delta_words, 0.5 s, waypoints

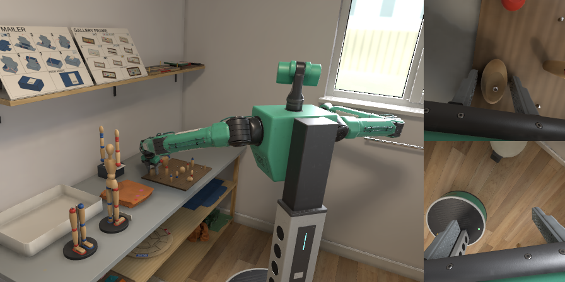R 713 647 1877, 0 100 0, 95 0 30, 110. L -323 901 1848, 12 97 23, 90 0 -43, 49. Base. Camera 927, 2 34 94, 100 -6 0

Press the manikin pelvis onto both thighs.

R right 0 L down 2 tipaway 0 close 39 B500500500
